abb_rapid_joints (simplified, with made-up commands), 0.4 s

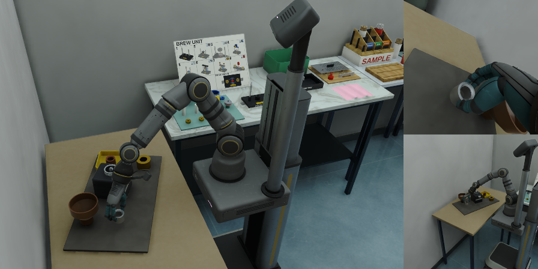R joints 24 26 35 107 19 22 -53, 520 117 77, 0 0 -100, 75 66 0, 32, tips 13 16 104, 21 61 106, 5 60 105. Torso joints 509. Base. Camera 590 1037 1063, -30 -75 -59, -94 35 3
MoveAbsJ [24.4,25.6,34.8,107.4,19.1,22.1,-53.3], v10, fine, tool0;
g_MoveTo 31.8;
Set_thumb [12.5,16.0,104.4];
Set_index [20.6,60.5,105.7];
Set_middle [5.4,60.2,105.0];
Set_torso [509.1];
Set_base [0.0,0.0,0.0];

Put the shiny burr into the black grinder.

MoveAbsJ [32.6,13.1,34.0,105.8,23.5,34.8,-51.9], v300, fine, tool0;
g_MoveTo 17.3;
Set_thumb [14.7,40.1,97.5];
Set_index [18.8,46.9,102.5];
Set_middle [5.3,49.1,101.1];
Set_base [0.1,0.0,0.0];
